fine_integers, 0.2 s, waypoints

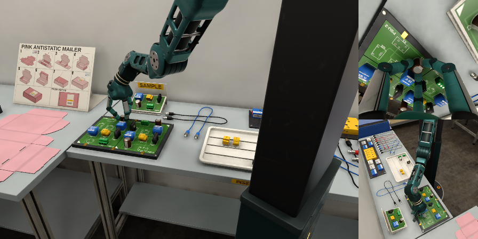R 583 -73 40, 0 0 -100, -71 -71 1, 23, tips 0 -21 152, 17 10 152, -17 10 153. Base. Camera -211 431 534, 60 -64 -49, -73 -68 -1
58310,-7319,4012,28984,-11976,-40,2329,0,-2105,15179,1673,966,15247,-1687,974,15260,0,0,0

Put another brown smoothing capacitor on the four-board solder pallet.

58308,-7321,4094,28985,-11971,-42,2678,0,-2258,15173,1825,1038,15250,-1799,1023,15267,-7,12,-3
